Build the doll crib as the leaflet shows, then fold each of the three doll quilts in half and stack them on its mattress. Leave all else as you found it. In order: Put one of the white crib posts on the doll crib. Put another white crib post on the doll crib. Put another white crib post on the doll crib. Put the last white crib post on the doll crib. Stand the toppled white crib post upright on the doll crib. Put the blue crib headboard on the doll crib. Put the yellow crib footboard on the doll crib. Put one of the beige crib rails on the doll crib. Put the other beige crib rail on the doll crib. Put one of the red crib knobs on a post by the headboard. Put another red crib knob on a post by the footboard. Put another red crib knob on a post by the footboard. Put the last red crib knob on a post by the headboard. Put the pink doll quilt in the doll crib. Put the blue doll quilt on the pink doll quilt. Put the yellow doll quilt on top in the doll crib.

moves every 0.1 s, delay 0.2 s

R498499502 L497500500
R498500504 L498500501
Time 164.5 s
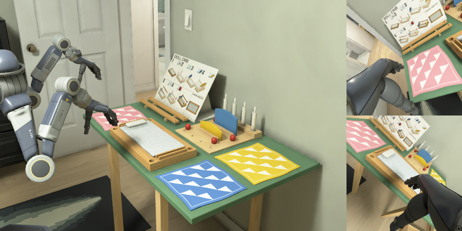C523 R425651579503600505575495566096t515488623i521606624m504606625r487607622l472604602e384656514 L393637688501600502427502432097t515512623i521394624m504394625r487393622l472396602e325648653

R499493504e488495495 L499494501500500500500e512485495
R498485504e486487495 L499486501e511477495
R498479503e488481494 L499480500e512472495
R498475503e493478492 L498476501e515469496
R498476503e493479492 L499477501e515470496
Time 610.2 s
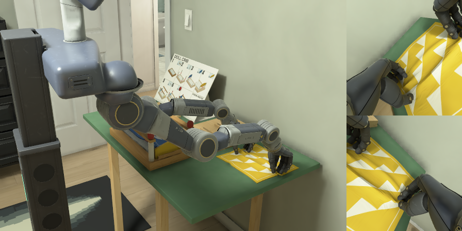C523 R601690561500600500576500565000t514536624i523549625m505550626r487547622l472549609e518630499 L576690600501600500406501465044t515484624i521428625m504425626r488429621l473426609e473633577

Lt501484498i500505499m500503499
Lt502475495i500509497m500506498r500503500
Lt502473494i500510497m500507498l500502500
Lt502481495i500508498m500508498r500503500l500504500
Lt501493498m500508499r500504500l500504500
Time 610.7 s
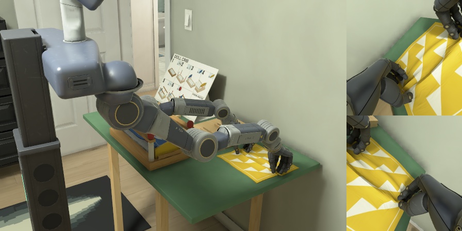C523 R600690561500600500576500565000t514536624i523549625m505550626r487547622l472549609e518630499 L576691600501600500406501465030t515476623i521435624m504428625r488432621l472430609e474632577

Lt500501501i500502501m500507500r500505500l500504500
Lt499506503i500500502r500504500l500504500
Lt499507503i500499501r500504500l500504500
L496503499t499506503i500499501m500504500r500504500l500504500
L496503499499499502500t499505502i500499501
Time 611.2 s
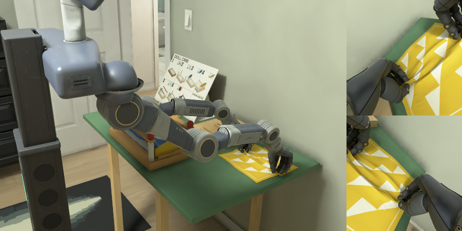C523 R601690561499600500576501565000t514536624i523549625m505550626r487547622l472549609e518630499 L576691600502600501406502465008t517461620i521442623m504433624r488438621l472436609e474632577

L496504499t500504501i500499501l500502500
Lt500499500i500501500m500505500r500502500l500502500
Lt501492498i500505499m500507499
L495504499t502484495i500509497m500509498
L495503499t501484494i500509497m501509498r500501500l500501500
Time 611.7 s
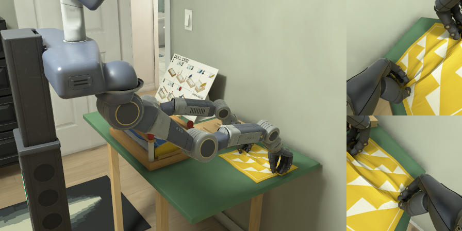C523 R601690561499600500576500565000t514536624i523549625m505550626r487547622l472549609e518630499 L576691600501600500406501465016t515468623i521442625m504434625r488442621l472441609e474631577

Lt501488495m501508498r500502500l500502500
Lt500488496i499508497
Li499509497m500504499r500502500l500502500
Lt501488495r500502500l500502500
Lt501487495i499510497m500504499r500502500l500502500
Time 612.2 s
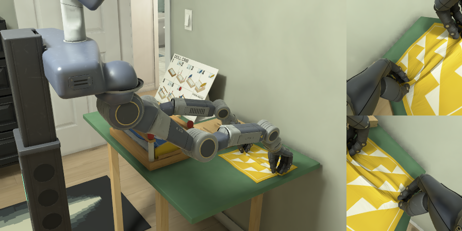C523 R600690561500600500576500565000t514536624i523549625m505550626r487547622l472549609e518630499 L576691600501600500406501465000t517459621i521445624m504443624r488445621l472443609e474632577

Li499511496m500504499
L497502500m500505499r500501500l501502500
Lt501486495i500511496r500502500
L497502500i500512496
Lt501485494m500504499l500501500
Li499513496r500502500l500502500
Lm500504498
Lt501484493m500504498
L497502499t501483493i498513494m500505498r500501500l500501500
hold
L498501499
R498494499e501491501 L497496500i499514495r500501500e501492501
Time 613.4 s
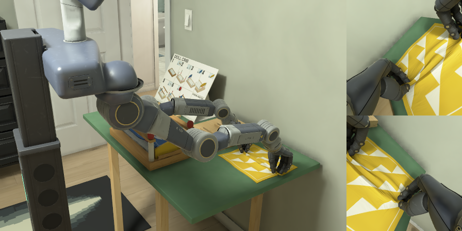C523 R601690561500600500576500565000t514536624i523549625m505550626r487547622l472549609e518630499 L576690600501600500406501465000t516459622i521446625m504447624r488451622l473449609e474632577

R498485499e501483501 L497488500e501484501
R499478500e502477502 L498479500e502478501
R498478499e502476502 L498478500t502482493l500501500e502477500
R498482499e502479502 L498483500i500514494e502480500
R499491499e502487502 L499491499r500501500e502488501
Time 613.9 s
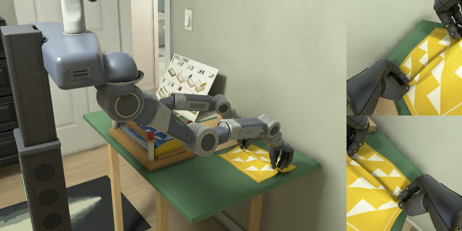C523 R601684561499600500576501565000t514536624i523549625m505550626r487547622l472549609e518625499 L576684600500600500406500465000t515460623i520446626m504448624r488451622l473449609e473627577

Re502494502 Li500515494m501505498e502495501
hold
hold
L498498500t502482492l500501500
hold
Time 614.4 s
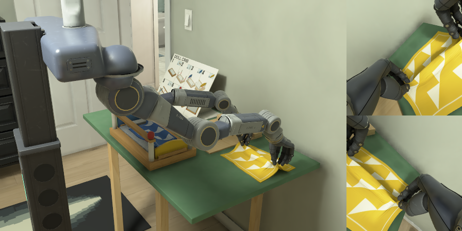C523 R601681561499600500576501565000t514536624i523549625m505550626r487547622l472549609e518620499 L576681600500600500406500465000t516459623i521446626m504448624r488452622l472450609e474622577

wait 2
R498498500
R498494500e501492502 L498494500e501493501
R498487499e502484502 L498486500e501485501
R498479499e502478502 L498479500e502479500
R498474499e501477501 L498475499e501478500
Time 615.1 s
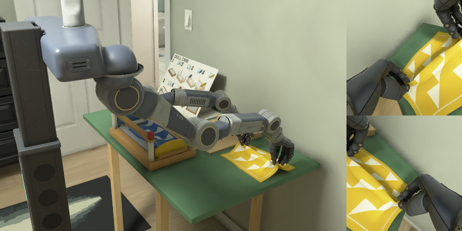C523 R601680561499600500576501565000t514536624i523549625m505550626r487547622l472549609e518619499 L576680600500600500406500465000t516459623i521446626m504448624r488452622l472451609e473621577

R498475499e501478501 L498476499e501478501
R498479499e502477501 L498479500e502478501
R498480499e502477502 L499480500e502477501
R499479499e502477502 L499479500e502478501
R498480500e502477502 L498480500e502479500
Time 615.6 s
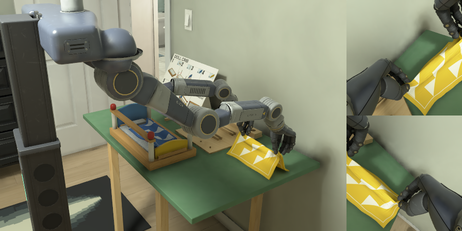C523 R600667561499600500576501565000t514536624i523549625m505550626r487547622l472549609e518609499 L575668600500600500406500465000t516459623i521446626m504448624r488452622l472451609e473611577

R498480499e502477502 L498480500e502478500
R498481499e501477502 L498481499e502477501
R498485499e502476503 L498485499e502477501
Re502483503 Le502485501
hold
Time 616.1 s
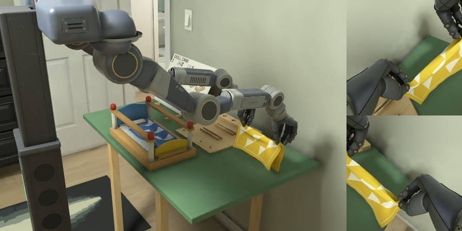C523 R601657561499600500576500565000t514536624i523549625m505550626r487547622l472549609e518598499 L576657600500600500406500465000t516459623i521446626m504448624r488452622l472451609e473600577

hold
R499497500
hold
hold
L498498500
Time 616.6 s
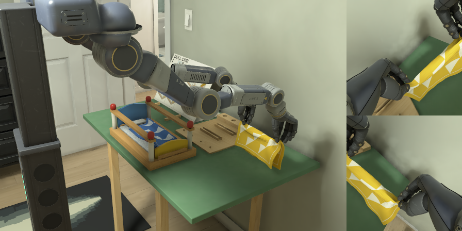C523 R601656561499600500576501565000t514536624i523549625m505550626r487547622l472549609e518595499 L576656600500600500406500465000t516459623i521446626m504448624r488452622l472451609e473597577

hold
hold
hold
hold
hold
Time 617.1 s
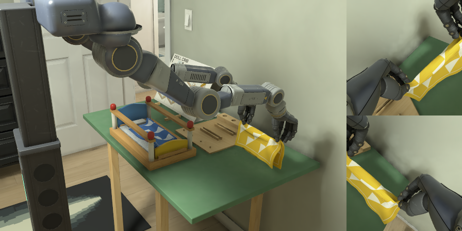C523 R601655561499600500576501565000t514536624i523549625m505550626r487547622l472549609e518595499 L576656600500600500406500465000t516459623i521446626m504448624r488452622l472451609e473597577

hold
hold
hold
hold
hold
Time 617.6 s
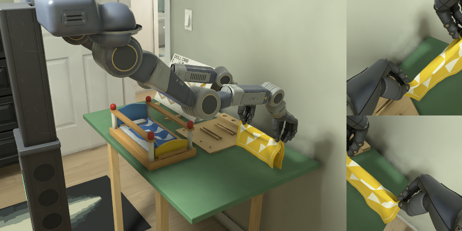C523 R601655561499600500576500565000t514536624i523549625m505550626r487547622l472549609e518595499 L576656600500600500406500465000t516459623i521446626m504448624r488452622l472451609e473597577

hold
hold
hold
hold
hold
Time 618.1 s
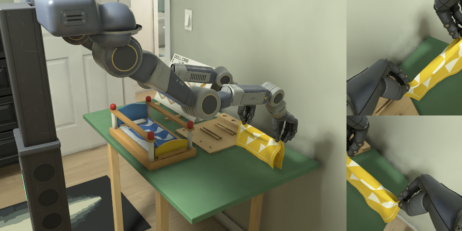C523 R601655561499600500576500565000t514536624i523549625m505550626r487547622l472549609e518595499 L576656600500600500406500465000t516459623i521446626m504448624r488452622l472451609e473597577

hold
hold
hold
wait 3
R495494499 L495494500501500499500
R490489500501500499500 L491489501
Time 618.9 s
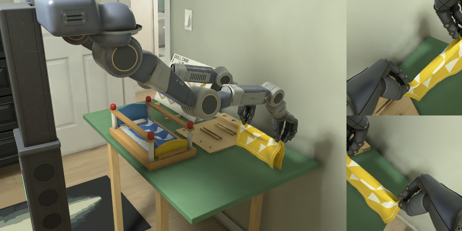C523 R601655561499600500576500565000t514536624i523549625m505550626r487547622l472549609e518595499 L576656600500600500406500465000t516459623i521446626m504448624r488452622l472451609e473597577

R485484501501500498500 L486484502501501498500
R481480503501500498500 L481480503501501497500
R475479506502500498500 L475479506501500498500
R469481509501500498500 L470481510501500498500
R467485513501500498500 L467485514
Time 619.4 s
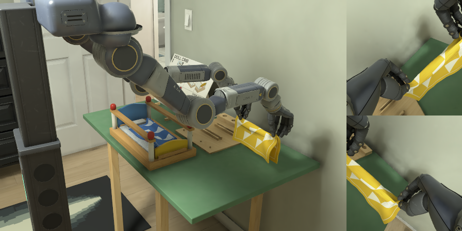C523 R595649562502600501576498565000t514536624i523549625m505550626r487547622l472549609e513602496 L570650601503600502406504465000t516459623i521446626m504448624r488452622l472451609e467605577

R466489517 L466490517501500500500
R466493519 L467492519501500500500
R467494519 L467494520
R468495520500500500500 L467495521500500500500
R468495522 L468496521
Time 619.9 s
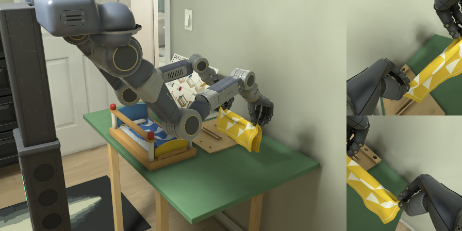C523 R578641570505600503576494565000t514536624i523549625m505550626r487547622l472549609e504610495 L553642609506600504406507465000t516459623i521446626m504448624r488452622l472451609e454615577

R468496522 L469496522
R469497523 L469497523500500500500
R470498524 L470498524
R471499524 L471499525
R472499525 L472499526
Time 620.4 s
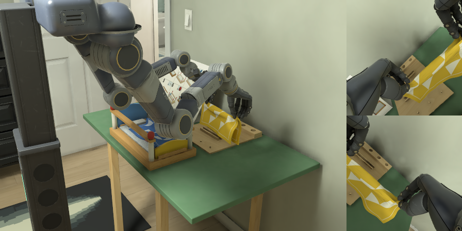C523 R560639582505600503576494565000t514536624i523549625m505550626r487547622l472549609e498612499 L536640622506600504406507465000t516459623i521446626m504448624r488452622l472451609e444619578

R472499526 L472500527
R473499527500500501500 L473500527500500501500
R474500527499500501500 L473499527499500502500
R473500526499500501500 L473499527
R473499526499500501500 L473499527499500501500
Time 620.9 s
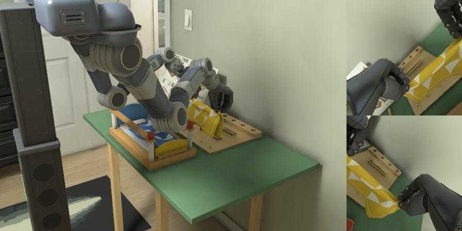C523 R545639597504600503576495565000t514536624i523549625m505550626r487547622l472549609e495609507 L520640637506600503406507465000t516459623i521446626m504448624r488452622l472451609e439621581

R472499525499500502500 L472499526499500502500
R472499524 L472499524
R475500520500500501500 L475500520499500502500
R478500515499500502500 L478501516499500502500
R483500511 L484500511
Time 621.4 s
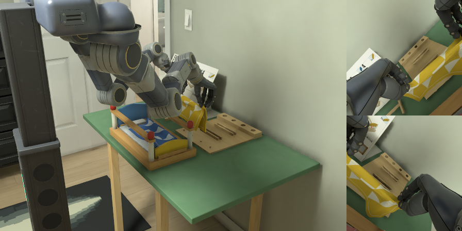C523 R530640613502600501576498565000t514536624i523549625m505550626r487547622l472549609e492602519 L505640652503600501406503465000t516459623i521446626m504448624r488452622l472451609e438619587

R489500507500500501500 L489499508500500501500
R494500502 L494499503
hold
hold
L499499499
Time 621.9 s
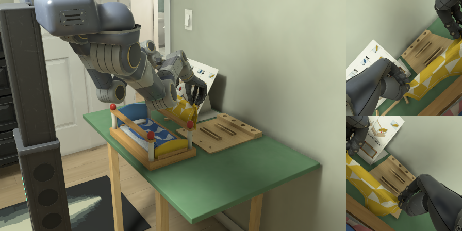C523 R522640619499600500576501565000t514536624i523549625m505550626r487547622l472549609e489598524 L497641659501600500406501466000t516459623i521446626m504448624r488452622l472451609e437618590

hold
hold
hold
R501500498
hold
R500499498
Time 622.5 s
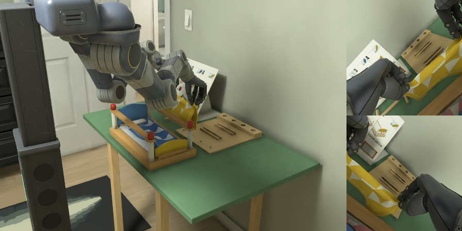C523 R522640619499600500576500565000t514536624i523549625m505550626r487547622l472549609e489598524 L497641659501600500406501466000t516459623i521446626m504448624r488452622l472451609e437618590

hold
hold
hold
hold
hold
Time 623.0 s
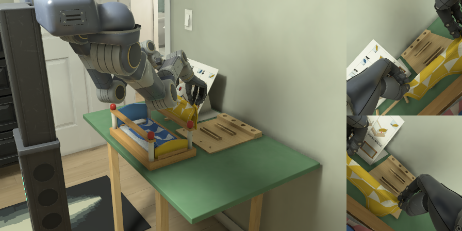C523 R522640619499600500576500565000t514536624i523549625m505550626r487547622l472549609e489598524 L497641659501600500406501466000t516459623i521446626m504448624r488452622l472451609e437618590

R497499497 L498499497
R495499495 L495499496500500501500
R492500493499500501500 L492500494
R490501492 L490500492499500501500
R487501491499500501500 L487501491
R485501489499500502500 L485502490499500501500
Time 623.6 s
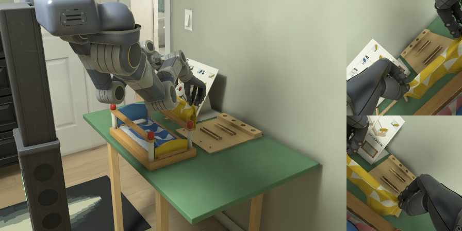C523 R520640618499600499576501565000t514536624i523549625m505550626r487547622l472549609e488600523 L495641658500600500406500465000t516459623i521446626m504448624r488452622l472451609e436619589

R484503488499500502500 L484503489499500502500
R484504488499500502500 L483503488499500503500
R483504488498500502500 L483504489499500503500
R483505488498500503500 L483505489498500503500
R484506489498500503500 L483505489498500503500
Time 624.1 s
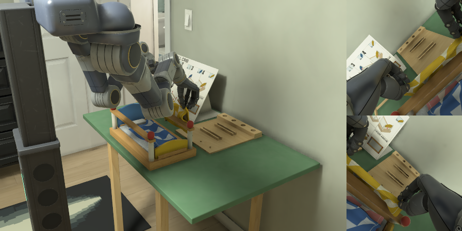C523 R512642613496600498576505565000t514536624i523549625m505550626r487547622l472549609e486605519 L487643652497600498406496465000t516459623i521446626m504448624r488452622l472451609e432622584

R485507489498500503500 L484506489498500503500
R486507489498499503500 L485508489498500503500
R485509489498499504500 L486509489498500503500
R485510489498500504500 L485510490497500504500
R486511490497500504500 L485510490497500504500
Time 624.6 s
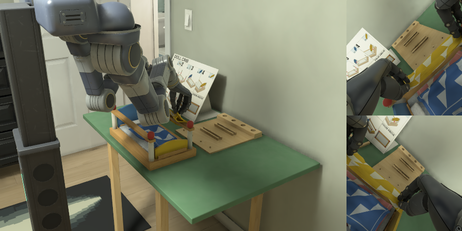C523 R503646607490599494575511565000t514536624i523549625m505550626r487547622l472549609e483609515 L478647647491599494407490466000t516459623i521446626m504448624r488452622l472451609e428624580

R487511490497500504500 L486511490498500504500
R487511490498500503500 L486511491498500504500
R486511490498500503500 L486511491498500504500
R486511490498500503500 L487511491498500503500
R487513490498500504500 L487512490498500503500
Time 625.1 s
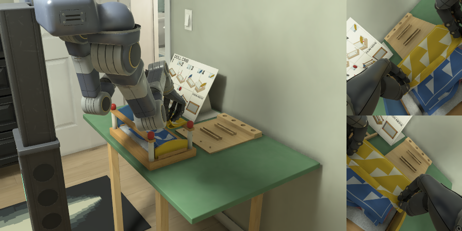C523 R495652602483598489574520564000t514536624i523549625m505550626r487547622l472549609e480612512 L470653642484598489408481466000t516459623i521446626m504448624r488452622l472451609e425625575

R488513490498500504500 L487512491498500503500
R488513491498500503500 L487513491498500503500
R488513491498500503500 L488514492498500503500
R488514491498500503500 L488514492498500503500
R489515492498500503500 L489514492498500503500
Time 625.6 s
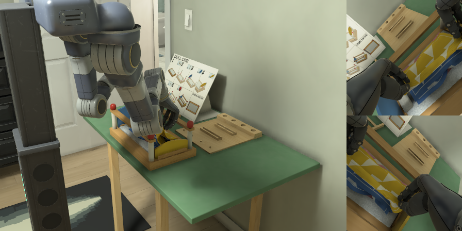C523 R487659597477596486573527563000t514536624i523549625m505550626r487547622l472549609e478614509 L462660637478596485409474467000t516459623i521446626m504448624r488452622l472451609e421626571

R490515492498500503500 L489514492499500503500
R491514493498500503500 L491514494499501503500
R493512494 L493512495499501502500
R495510495499500501500 L494510495499500502500
R496508496499500501500 L496508496
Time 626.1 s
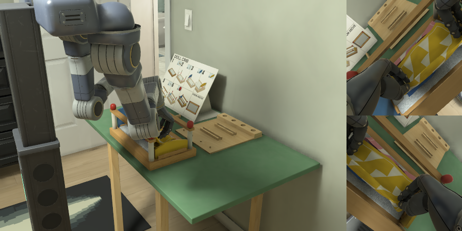C523 R481668593471594482571534562000t514536624i523549625m505550626r487547622l472549609e476616507 L456669633472594482411468468000t516459623i521446626m504448624r488452622l472451609e419626567

R497505497 L497505498500500501500
R498502498500500501500 L498502498
hold
hold
hold
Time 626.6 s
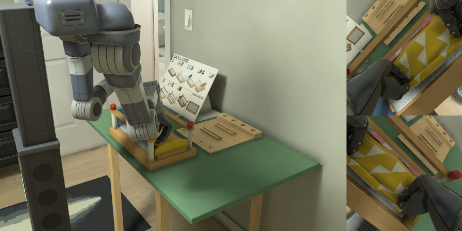C523 R479672592469593480571536561000t514536624i523549625m505550626r487547622l472549609e475617506 L454673632470593481412465469000t516459623i521446626m504448624r488452622l472451609e418626566

hold
L500499499
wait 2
Rt503521492i497488495m499494496r500502500l500501501 L500499499t501484494i499513495m500503499r500499500l500498500
R501499499t502510496i498499499m499502498r500508500l498507501 L500498499t500495498i499504498m500497500r499493501l498493501
R501498499t501498499i499510500m499512499r500513500l500514501 L500497499t499507501i500494499m500491501r500487500l499485501
Rt501493500i499514501m500513500r500515500l501513500 Lt499511501i500491499m500489500l501489500
R500498499t501491501i499517500m500511500r500509500l501509499 L501498499t499513502i500490500m500492501r500491499l501491499
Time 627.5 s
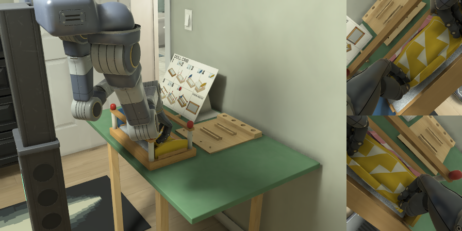C523 R479672592469593481570536561000t513537624i522549625m504552625r487552622l471554610e475617506 L454672632470593481412465469000t516459623i521445626m504445625r487448622l471446610e418626566

R500497499t501494501i499509500m500505500r500505500l501505499 L501498499t500507501i500494500r500494500l501495499
Ri499502500m500501500 L500498499t500502500i500499500
R500498499 L500497500
hold
R500499499t500501500 L500499499
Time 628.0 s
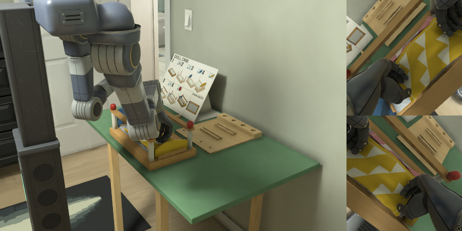C523 R480671592469593481570536561020t515529624i521565626m504564625r487564622l473567609e475616506 L455672632470593481412465469020t515471624i521436625m504436626r487436622l473434609e418626566

hold
hold
R500495499501500499500 L499495499500500499500
R499491499 L499491499
R499487498501500498500 L500486499501500498500
R500482499502500497500 L500482499502500497500
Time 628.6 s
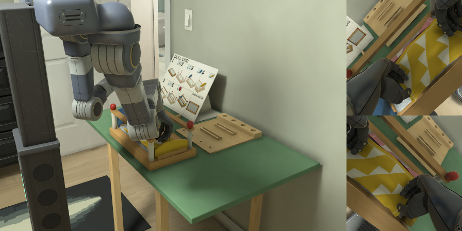C523 R480669592470593481571535561019t515530624i521564626m504564625r487564622l473567609e475617506 L455670632471594481411466469020t515470624i521436625m504436626r487435622l473434609e418626566

R501478499502500497500 L500478499503500497500
R501475500503500496500 L501475499503500496500
R502473501503500495500 L502474500503500495500
R503474501503500495500 L503474501503500495500
R504474502503499495500 L505474503503500495500
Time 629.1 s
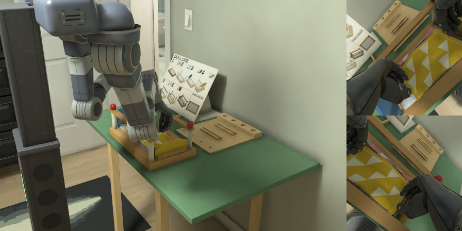C523 R481658593476596485573528562019t515530624i521564626m504564625r487564622l473567609e475617506 L456659632477596485409473467020t515470624i521436625m504436626r487435622l473434609e418626566

R505476503503499495500 L506475503503500495500
R506479503503500495500e506496504 L505478503503500496500
R505482502503500496500 L505482502502500496500
R504486501502500497500 L504486501502500496500
R502490501501500498500 L502490500
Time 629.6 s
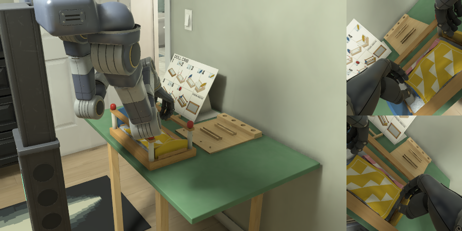C523 R484645595485598491575517564019t515530624i521564626m504564625r487564622l473567609e477616507 L459646635486599491407483466020t515470624i521436625m504436626r487435622l473434609e420626569

R501495500 L501495500
hold
hold
hold
R503499494500499500500 L497498504
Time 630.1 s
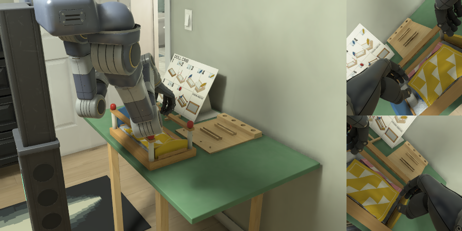C523 R485642596487599492575515564019t515530624i521564626m504564625r487564622l473567609e478615508 L460643635488599492407486466020t515470624i521436625m504436626r487435622l473434609e421626570

R508498489500498500500 L494497510500501500500
R513498484499496500500 L492497516500503501500
R516497480499495501500 L490497521500503502500
R521497475499494501500 L486496527501503502500
R524498471498493501500 L484496531501504502500
